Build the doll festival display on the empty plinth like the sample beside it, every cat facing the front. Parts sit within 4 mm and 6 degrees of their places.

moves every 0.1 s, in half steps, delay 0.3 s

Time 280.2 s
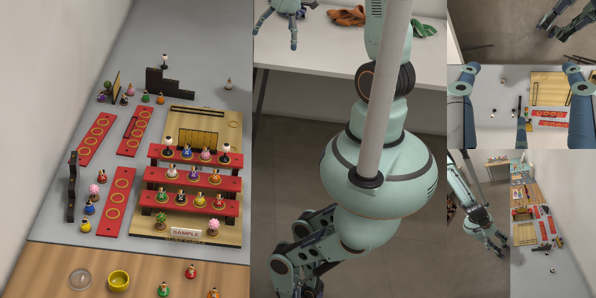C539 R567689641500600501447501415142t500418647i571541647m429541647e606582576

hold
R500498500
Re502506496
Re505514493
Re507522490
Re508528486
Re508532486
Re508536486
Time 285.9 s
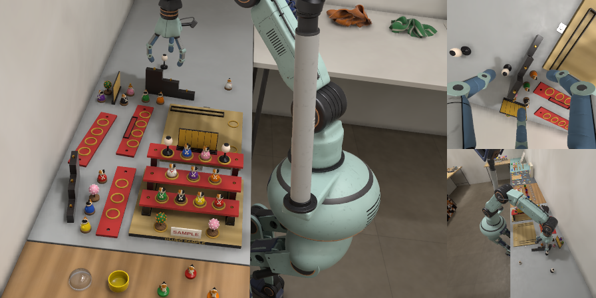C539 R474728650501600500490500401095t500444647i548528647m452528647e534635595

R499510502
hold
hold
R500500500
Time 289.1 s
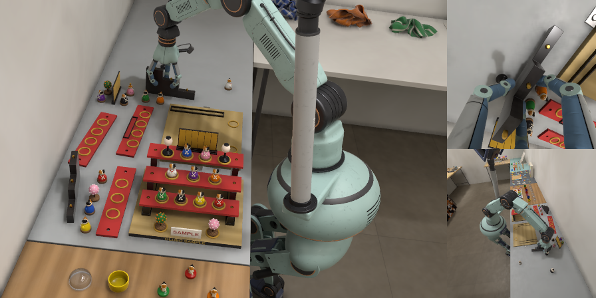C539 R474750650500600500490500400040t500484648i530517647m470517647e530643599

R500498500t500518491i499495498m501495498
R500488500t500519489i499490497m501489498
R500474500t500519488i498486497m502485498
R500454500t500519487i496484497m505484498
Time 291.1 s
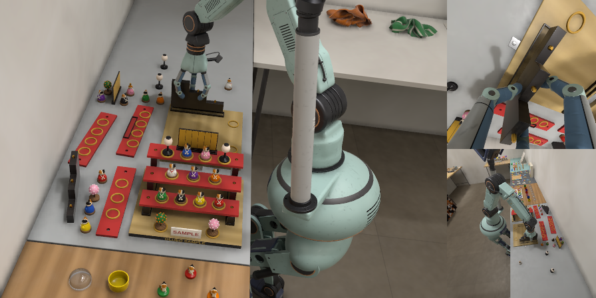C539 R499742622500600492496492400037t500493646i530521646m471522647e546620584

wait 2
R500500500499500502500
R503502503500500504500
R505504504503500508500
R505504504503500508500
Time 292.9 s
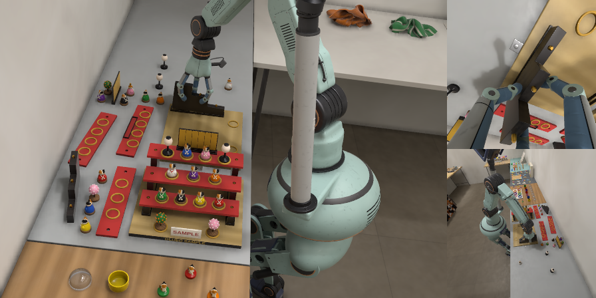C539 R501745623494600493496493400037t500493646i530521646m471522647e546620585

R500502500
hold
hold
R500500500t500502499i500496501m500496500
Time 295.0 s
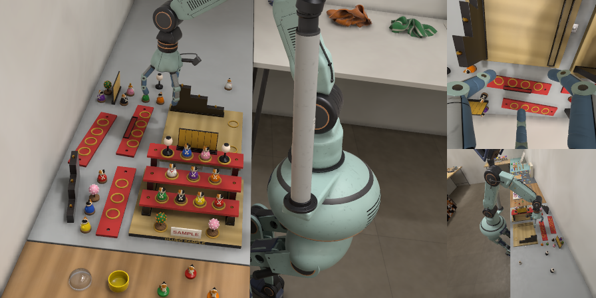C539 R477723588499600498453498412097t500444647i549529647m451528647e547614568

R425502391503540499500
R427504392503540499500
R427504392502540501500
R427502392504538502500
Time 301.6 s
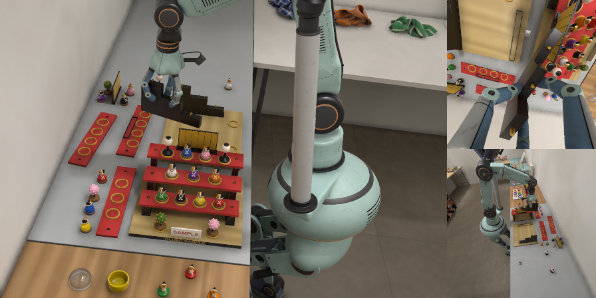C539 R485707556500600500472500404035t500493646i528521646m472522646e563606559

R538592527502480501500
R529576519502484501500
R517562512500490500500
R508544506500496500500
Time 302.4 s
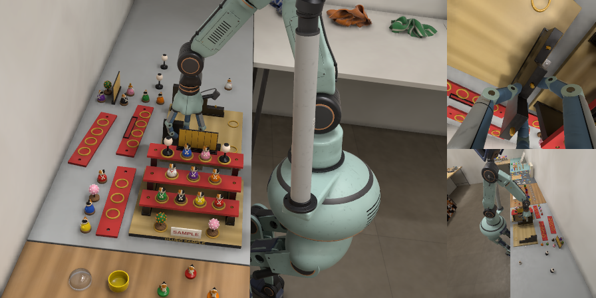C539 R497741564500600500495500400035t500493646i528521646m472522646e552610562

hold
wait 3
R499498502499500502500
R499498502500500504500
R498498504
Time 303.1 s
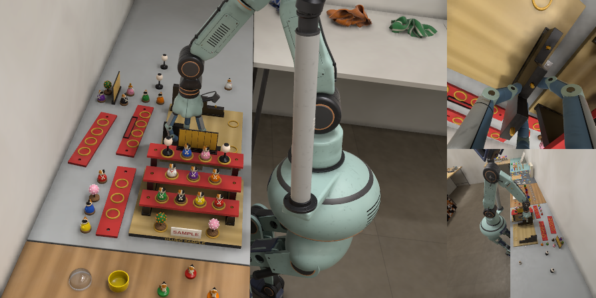C539 R497742564500600501495501400035t500493646i528521646m472522646e551611562

R498496504501500503500
R499500502501500503500
R502504501
R502506501
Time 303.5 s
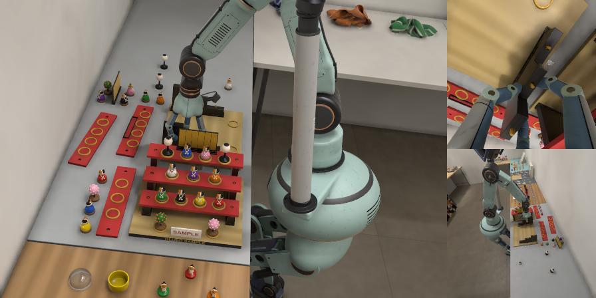C539 R497741565498600501495501400035t500493646i528521646m472522646e552610562

R502506501499500502500
R503506499
R507504499
R504502500501500498500
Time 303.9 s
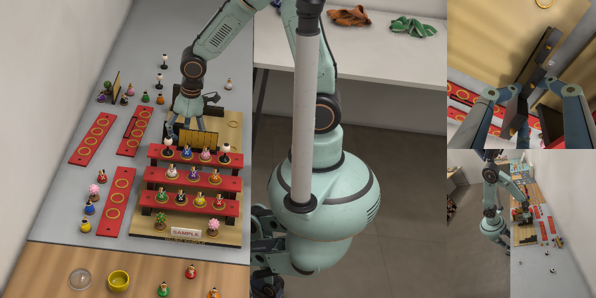C539 R497742565496600501495501400035t500493646i528521646m472522646e552610562

R500504500500500496500
R496508500501500494500
R496510500501500494500
R496508500
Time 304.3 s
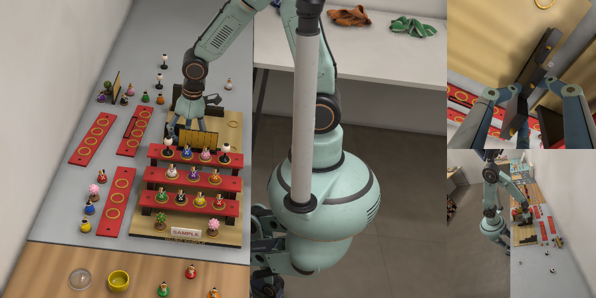C539 R498743565497600501495501400035t500493646i528521646m472522646e551611562

hold
hold
Rt500502499i501497501m499497501
Rt500492503i507500502m493500503
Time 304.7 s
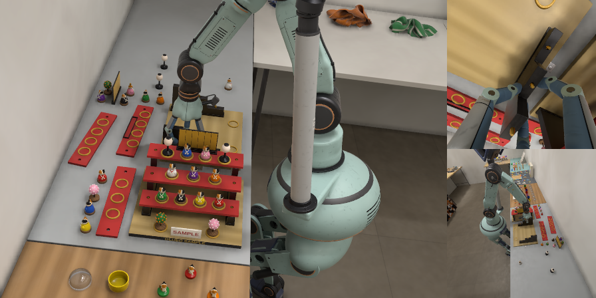C539 R497745565500600501495501400035t500493646i528521646m472521646e548612562

Rt500471507i520508504m481507504
Rt500446505i530513502m471513502
Rt500442499i535518498m465518498
Rt500457494i525514496
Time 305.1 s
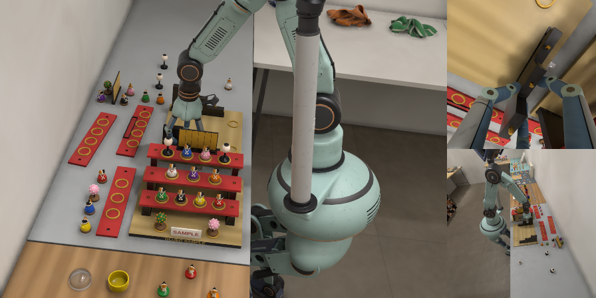C539 R497745565500600501495501400052t500482650i536522649m465523649e548612562

Rt500477494
Rt500489496i505503498
Rm498501499
hold
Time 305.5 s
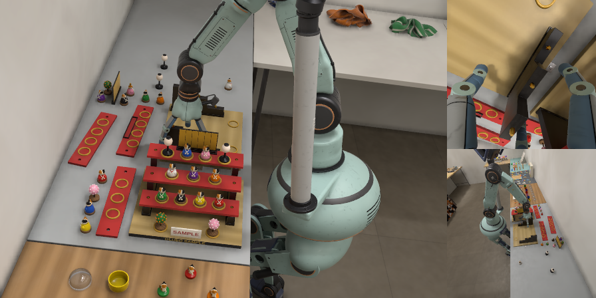C539 R497745565500600501495501400139t500424649i568539648m432540648e548612562

Rt500500501
Rt500501500
R500498500t500507500i495497500m505497500
R500488500t500512500i489494500m510494500
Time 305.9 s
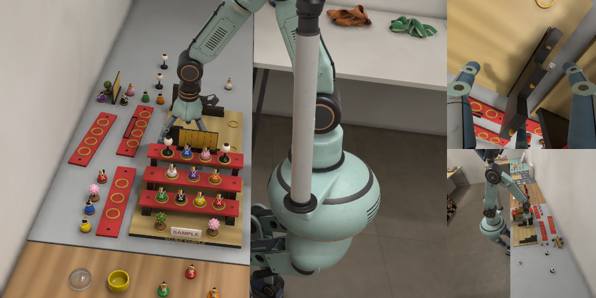C539 R497745565500600501495501400142t500417646i571541646m429541647e548612562

R500476500t500512500i490494500m510494500
R500456500t500509500i490494500m509494500
R498440499t500506500i490494500m509494500
R485422500500498500500t500504500i490494500m510494500
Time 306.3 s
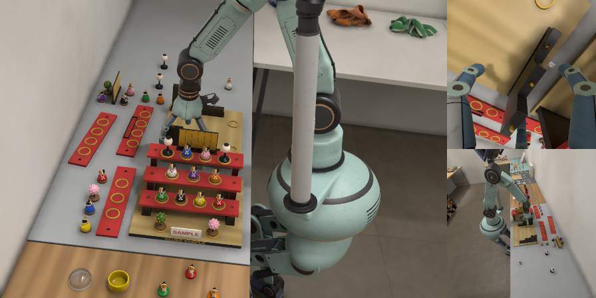C539 R497743565500600501495501400130t500427647i563537647m437537647e549612562

R462420501498494499500t500505500i490494500m510495500
R421446505498488499500t500507500i490494500m510495500
R386480507500482500500t500508500i490494500m510494500
R366500507500480500500t500508500i490494498m510494499
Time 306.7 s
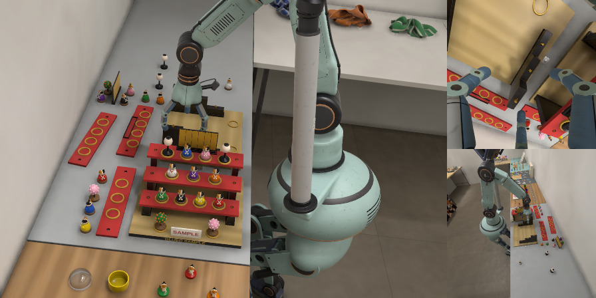C539 R494727565500600501497501400103t500436647i550529647m450529647e559607561

R368508508500480500500t500509500i490494494m510494495
R371520507500480500500t500509499i490494489m510494490
R374534509499482502500t500508499i489494488m511494487
R374550509499482502500t500511494i496498494m508495491
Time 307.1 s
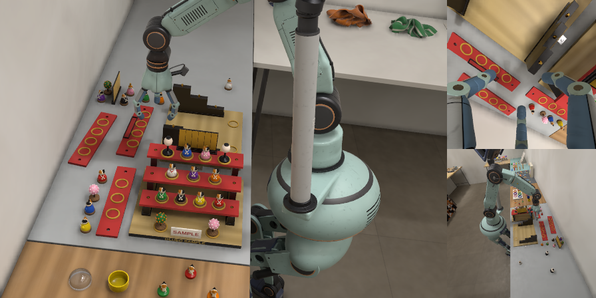C539 R467724567501600501511501401077t500446647i537521644m462522645e541616562

R381558507499482502500t500512491i497498496m503498495
R393558506499484502500t500512489i498499498m502499498
R406556505500486504500t500511494m502499499
R429554504500490504500t500507500i491495496m509495496
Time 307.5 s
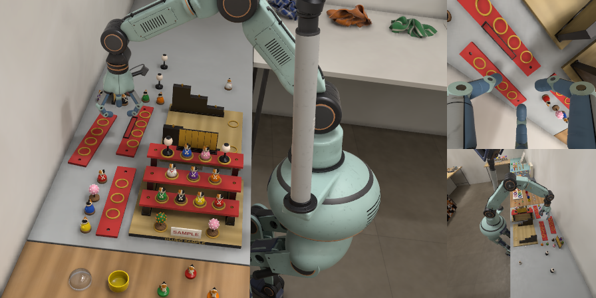C539 R444732569501600500523500403054t500458643i528516634m473516633e524629562

R453552503501494503500t500498501i499499500m501500500
R475542502t500499497
R488532502499498502500t500501496m497502502
R497518501t500504498i495497498m505497498
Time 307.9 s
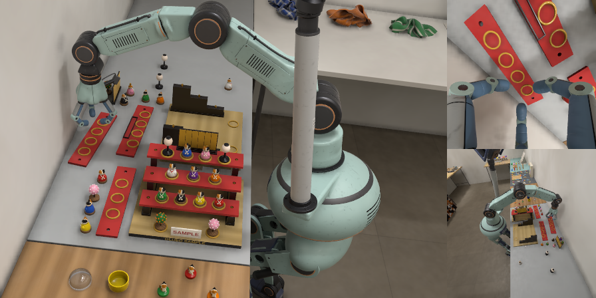C539 R425744570501600500532500405038t500470637i522513631m478513631e506653562

R500512500t500500499i501501501m499500501
Rt500503498i498499499m502499499
Rt500500499i503502501m496502501
hold
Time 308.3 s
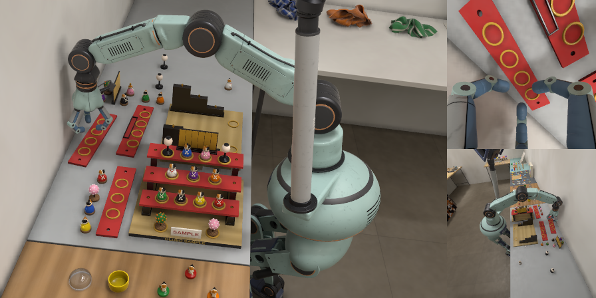C539 R424749570500600500533500406037t500471633i522513631m478513631e505656563

hold
R501512498
R502524496
R501538498
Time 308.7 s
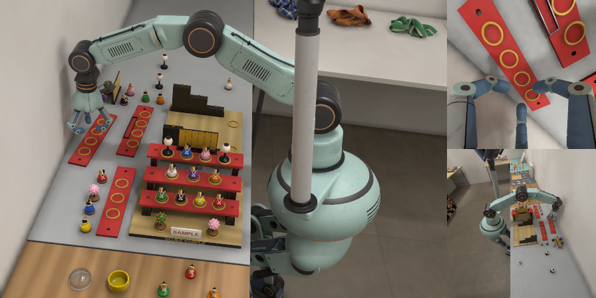C539 R424749570500600500533500406041t500471632i525514632m475514632e505656563

R498546499
R500540500
R500530500
R500520500
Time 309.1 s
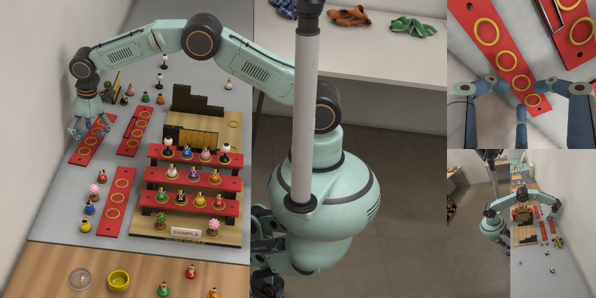C539 R424757569500600500533500406042t500471632i525514632m474515632e503660563

R500512500
R500506500
hold
hold
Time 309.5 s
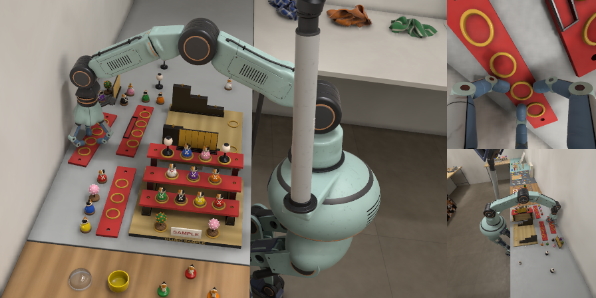C539 R424762569500600500533500406042t500471632i525514632m474515632e502663563

R500500500
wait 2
R500502500
R500504500
hold
Rm500500501
Rt500499501
Ri501501501
Rt500505501i496498501m504498501
Ri496498500
Rt500505500i496497500m504497500
Rt500503500i496497500m504497500
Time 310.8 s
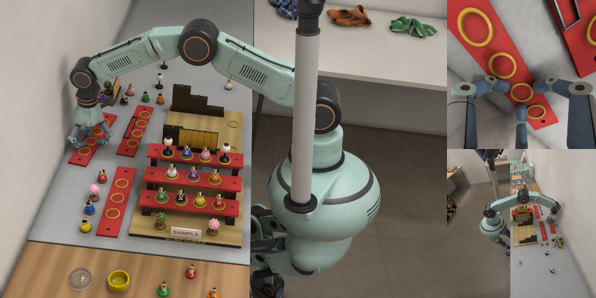C539 R424762569500600500533500406042t500471632i525515632m475515632e502663563

Rt500503500i500499500m504497500
Rt500498500m504498500
Rt500500499i497498499m502499499
Rt500502498i494497497m504498497
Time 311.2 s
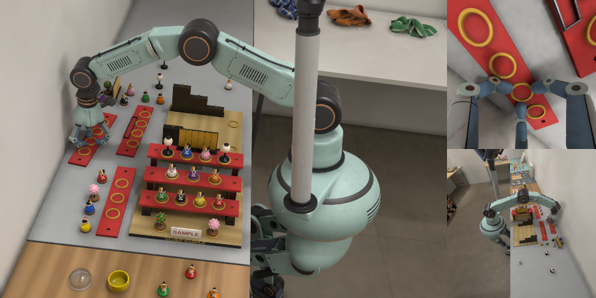C539 R424762569500600500533500406032t500476633i522513633m479512633e502663563

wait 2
R500500500
R502492501
R506480501
R514460502t500503499i495497498m504498498
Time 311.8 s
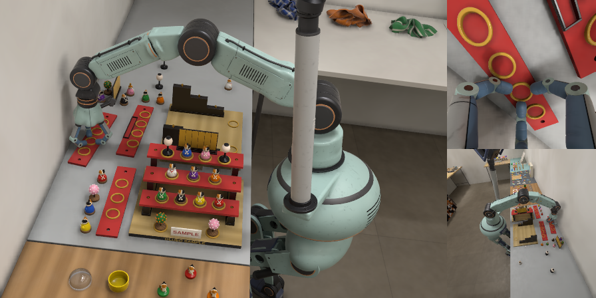C539 R424762569500600500533500406031t500476632i521512632m481511632e502663563

R524446504500498500500t500504498i495496497m505497497
R544434508i494496497
R563428510500498500500t500505497i493496496m506496497
R583430514500496500500t500506497i492495496m507496497
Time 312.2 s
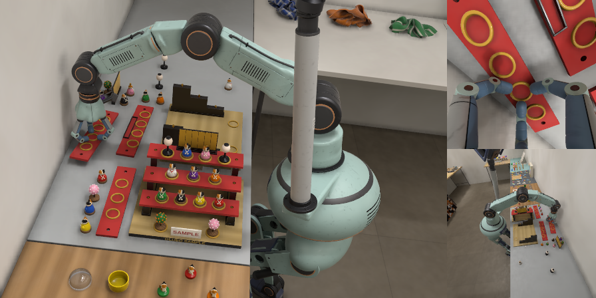C539 R427755570500600500534500406031t500475632i521512632m481511632e505655563

R599434517501494498500i492495495m507495496
R610440517t500507496
R612446518501496498500
R614448519501494498500
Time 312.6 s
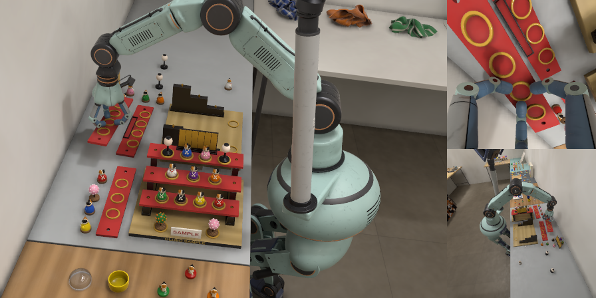C539 R444740573499600500536500407031t500475633i521511632m481511632e520634565

R612454518499494497500
R618466520499496497500
R620480519499496497500
R624490521501494498500
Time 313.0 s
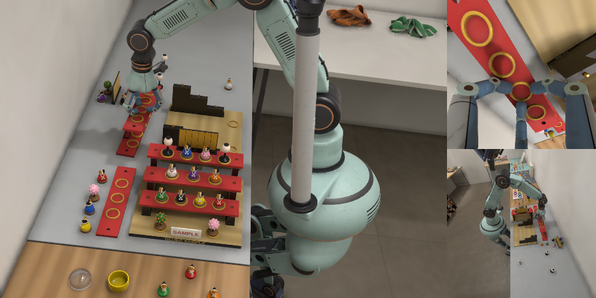C539 R468729576499600500540501408031t500475633i521511632m481511632e540617565

R624500521501494498500
R620516519
R614532519499496497500
R599546517501494498500
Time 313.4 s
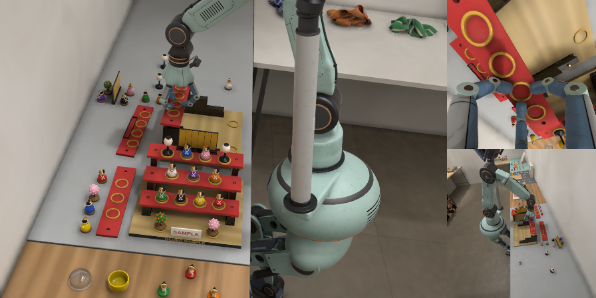C539 R495727581499600500543501410031t500475633i521511632m481511632e559608563

R578556512501496498500
R551558507
R526556505
R510544502
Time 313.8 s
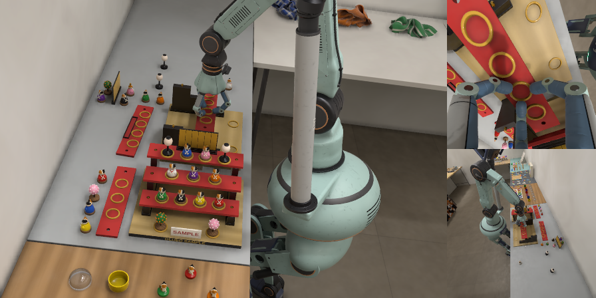C539 R516736584499600500546500411031t500475633i521511632m481511632e566605563

R502530501
R500516500
R500506500t500505497i495496497m504496498
R500502500
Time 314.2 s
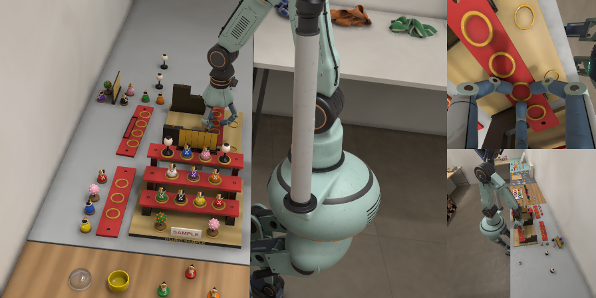C539 R520745585500600500546500411031t500475633i521511632m481511632e561608566

hold
hold
hold
hold
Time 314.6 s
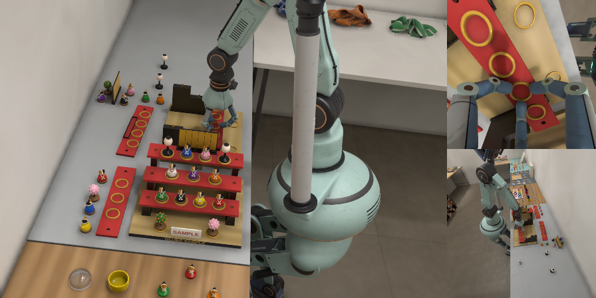C539 R520747585500600500546500411031t500475633i521511632m481511632e558609567

R498500499503500499500
R496502500506500501500
R496504500506500501500
R496506500504500500500
R496506500504500500500
Rm503495498
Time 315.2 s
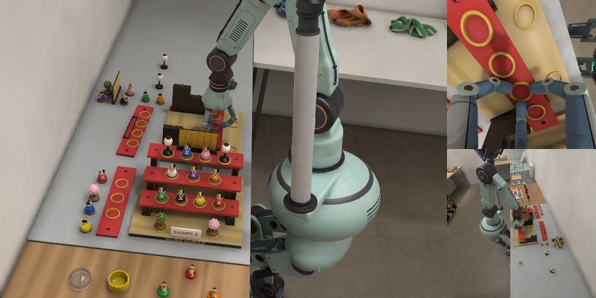C539 R519747585500600503546502411031t500475633i521511632m481511632e558609566

R500504500t500506496i494495496m504495497
R502506501t500507496i494494496m505494496
R502508501i493494496m506494496
R500508500
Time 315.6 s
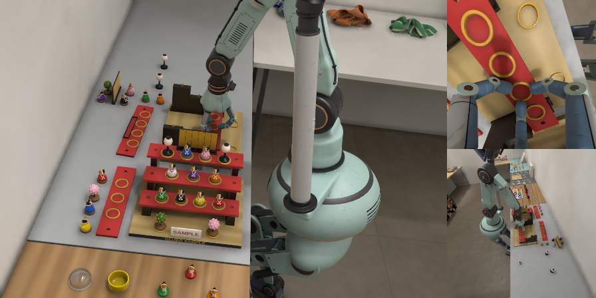C539 R518748585500600505546504411031t500475633i520511632m481510632e556609567

R500508500
R500508500
hold
hold
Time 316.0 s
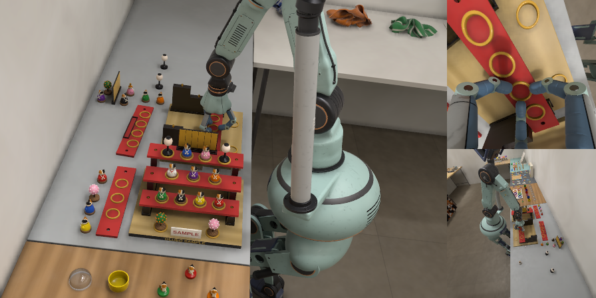C539 R519750585500600505546504411031t500475633i520511632m481510632e555610568

hold
R500500500t500504498i496497498m503497498
Rt500500499i499500500m501500500
Rt500498500i502501500m498501500
Rt500496500i504502500m497502500
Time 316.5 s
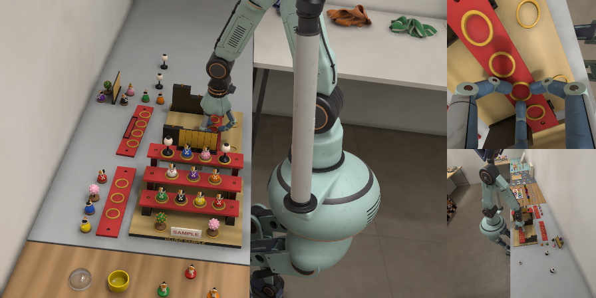C539 R519751585500600505546504411031t500475633i520511633m481510632e554610568

Rt500497500
Rt500499500m497502500
Ri501501500m498502500
hold
